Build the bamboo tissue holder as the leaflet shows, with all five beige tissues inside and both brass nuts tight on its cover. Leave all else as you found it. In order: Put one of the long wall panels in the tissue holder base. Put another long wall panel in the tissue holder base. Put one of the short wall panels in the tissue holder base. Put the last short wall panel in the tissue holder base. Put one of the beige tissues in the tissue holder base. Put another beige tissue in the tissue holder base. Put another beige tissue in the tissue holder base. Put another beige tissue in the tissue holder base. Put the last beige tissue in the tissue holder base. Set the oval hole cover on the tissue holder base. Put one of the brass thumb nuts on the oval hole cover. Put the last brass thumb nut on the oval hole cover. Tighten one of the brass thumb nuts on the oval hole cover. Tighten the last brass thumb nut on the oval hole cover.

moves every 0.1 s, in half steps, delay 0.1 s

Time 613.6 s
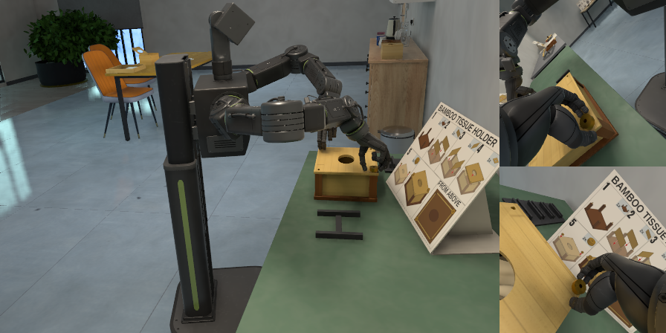C522 R583620537499600500600502508032t512518604i520562605m505562605r492534551l482534547e513565478 L556621594500600502517498599032t513483605i520439605m506439605r492465551l482467546e545560684

R502496498503396496500r500500502l500500501 L495496503496398499500m499500500l500500501e447354444
R502498498503402496500r500499503l500500501 L493498505498406502500r500500502l500500501e465406457
R500496498503408496500l500500501 L493498503498410502500r500500502l500500501e491472480
R502498500500404498500l500500501 L496498501498404500500l501500501
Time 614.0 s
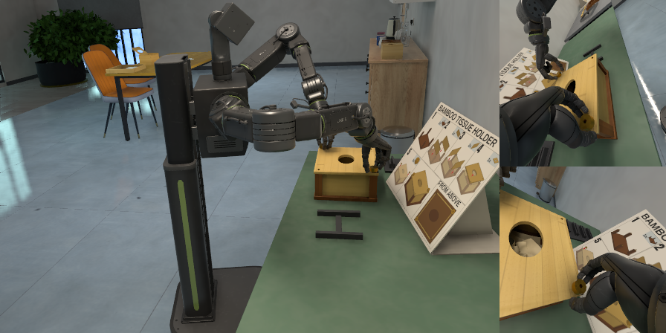C522 R583620537499600500580501560032t513517604i520561605m505562605r492534555l482533548e508568475 L556621594500600502463498593032t513483605i520439605m505438605r492465553l481467548e538539679

R502498502500388498500l501499502 L500496500496386497500
R502498502500372500500 L502494498497370495500r500500501l501500501e526502432
R500496502502360498500 L501494496497360495500e519480394
R499496504504362499500t500504500i500497500m500496500 L500494498499364496500t500495500i500504500m500505500r500501501l500501501e510470376
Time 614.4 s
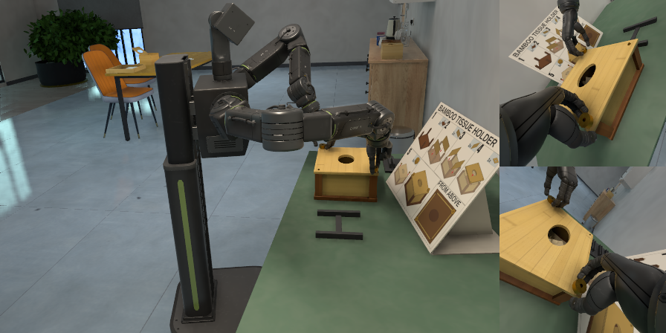C522 R584621536499600498532502595032t513517604i520561605m505562605r492534556l482533550e513569477 L556621594498600501417498556032t513483605i520439605m505438605r492466555l482467549e540540675

R499496506504380499500t500510500i500491500m500491500 L498496500499382496500t500494500i500509500
R499496506504408501500t500504500i500499500m500499500 L498496502501410496500i500507500m500505500e495474404
R499496506502444500500t501510497i499497499m500496498r500500498l500500498 L495498503503444496500t500495500i500505500m500505500
Rt502516494i499494498m500493497r500500497 L497498504502470498500t500496500i500499500m500505500
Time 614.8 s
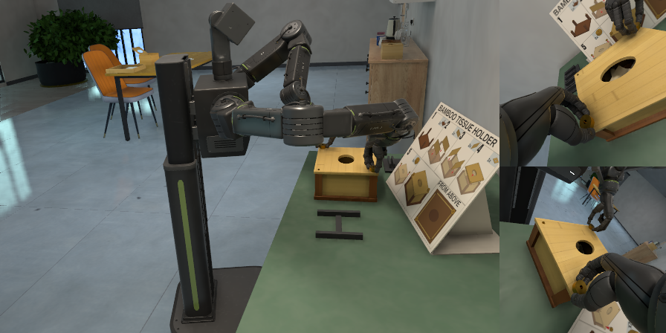C522 R584620537500600500469500595021t513524604i520558605m505558605r492534555l482533550e527569486 L556620593500600500400500495020t513478605i520446605m505444605r492466555l482468550e541535656

R498498502t503524490i498487496m500487495 Lt500498500i500501500m500501500
Rt502522492m500488496r500500497l501500498 L497500504500496500500t501490497i499506498m500505497r500500499l500499499
Ri499488497 Lt502483494i498510497m500508496r500500497l501500498
Rt500521492r500500498l501500498 Lt502482494i498510497m500509496
